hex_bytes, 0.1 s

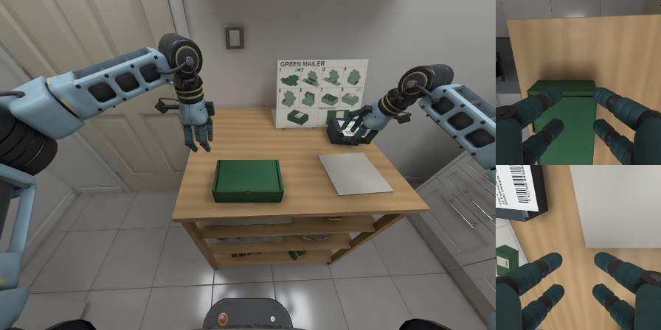R 349 348 468, -18 91 38, -12 36 -93, 30, tips 19 -23 131, 19 23 131, -19 23 131, -19 -23 131. L -134 317 385, 0 100 0, 0 0 100, 28, tips 19 21 131, 19 -23 131, -19 -23 131, -19 23 131. Base. Head 0 47. Camera 500, 0 73 68, 100 0 0

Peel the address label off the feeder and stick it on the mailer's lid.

8B576081986D87F7F2BB6800800800800800800800800800800800800800800800800800800CB68007F17F38008047F38008077F38007FA7F3800800800800800
